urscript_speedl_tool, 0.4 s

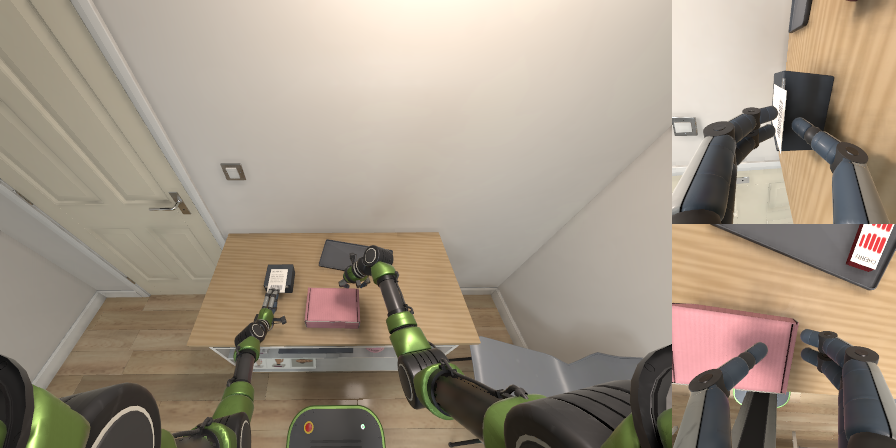R 73 879 460, 2 98 17, 97 -6 22, 36, tips 0 -27 145, 12 26 147, -12 26 147. L -257 956 454, 13 17 98, 0 98 -17, 16, tips 0 17 145, 12 -15 147, -12 -16 147. Base. Camera 1032, 0 75 67, 100 0 0

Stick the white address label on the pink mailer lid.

speedl(in_tool([0.000, 0.000, 0.000, 0.00, 0.00, 0.00]), a=5) # right
rq_move(182) # right
set_thumb([0.000, 0.000, 0.000]) # right
set_index([0.000, 0.000, 0.000]) # right
set_middle([0.000, 0.000, 0.000]) # right
speedl(in_tool([-0.001, -0.001, 0.003, 0.00, 0.00, 0.00]), a=5) # left
rq_move(254) # left
set_thumb([0.000, -0.015, 0.000]) # left
set_index([0.000, 0.015, 0.001]) # left
set_middle([0.000, 0.014, 0.000]) # left
set_base([0.000, 0.000, 0.000])
